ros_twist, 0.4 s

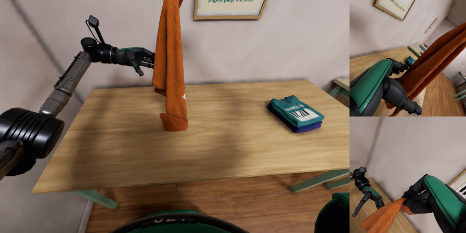R 545 -40 610, 23 28 -93, 85 41 34, 0, tips 14 45 123, 23 51 126, 5 53 126, -12 47 122, -28 49 109. L 559 46 376, -63 -72 -30, -75 66 -1, 96, tips 15 10 123, 21 -102 125, 4 -104 126, -12 -104 122, -28 -102 104. Base. Camera 97 -6 602, 67 -5 -74, -7 -100 0

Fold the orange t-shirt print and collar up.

right_twist: {linear: {x: 0.000, y: 0.000, z: 0.000}, angular: {x: 0.00, y: 0.00, z: 0.00}}
right_gripper: {position: 0.000}
right_thumb: {thumb_x: 0.000, thumb_y: 0.000, thumb_z: 0.000}
right_index: {index_x: 0.000, index_y: 0.000, index_z: 0.000}
right_middle: {middle_x: 0.000, middle_y: 0.000, middle_z: 0.000}
right_ring: {ring_x: 0.000, ring_y: 0.000, ring_z: 0.000}
right_little: {little_x: 0.000, little_y: 0.000, little_z: 0.000}
left_twist: {linear: {x: 0.002, y: -0.030, z: -0.009}, angular: {x: 0.00, y: 0.00, z: 0.00}}
left_gripper: {position: 0.096}
left_thumb: {thumb_x: 0.000, thumb_y: 0.000, thumb_z: 0.000}
left_index: {index_x: 0.000, index_y: 0.000, index_z: 0.000}
left_middle: {middle_x: 0.000, middle_y: 0.000, middle_z: 0.000}
left_ring: {ring_x: 0.000, ring_y: 0.000, ring_z: 0.000}
left_little: {little_x: 0.000, little_y: 0.000, little_z: 0.000}
cmd_vel: {linear: {x: 0.000, y: 0.000}, angular: {z: 0.000}}
